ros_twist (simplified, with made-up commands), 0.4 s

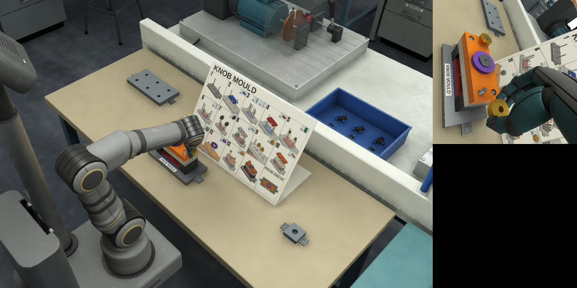R 374 76 147, 0 -1 -100, 73 68 -1, 23, tips 13 20 105, 18 56 105, 3 56 105. Base. Camera -243 -663 1151, 49 50 -71, 72 -70 0

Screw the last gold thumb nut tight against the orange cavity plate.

twist: {linear: {x: 0.002, y: 0.060, z: -0.026}, angular: {x: -0.01, y: 0.00, z: 0.18}}
gripper: {position: 0.008}
thumb: {thumb_x: 0.000, thumb_y: 0.000, thumb_z: 0.000}
index: {index_x: 0.000, index_y: 0.000, index_z: 0.000}
middle: {middle_x: 0.000, middle_y: 0.000, middle_z: 0.000}
cmd_vel: {linear: {x: 0.000, y: 0.000}, angular: {z: 0.000}}
